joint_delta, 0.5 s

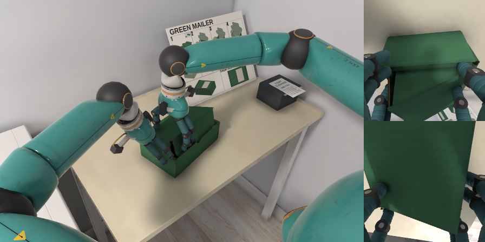R joints 117 41 -80 81 -85 85 54, 562 -28 99, 4 1 -100, -98 -21 -5, 97, tips 0 -60 145, 12 54 147, -12 54 146. L joints 105 55 -73 93 -81 65 63, 559 36 89, 7 -41 -91, 100 7 5, 88, tips 0 53 145, 12 -51 147, -12 -53 147. Torso joints 388. Base. Camera 108 308 617, 60 -49 -64, -62 -78 2

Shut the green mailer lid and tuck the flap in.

R507545514580530525538495t500506501i500501500m500501500 L497493493498493498503501t500499500i500500500m500498500 B500500500
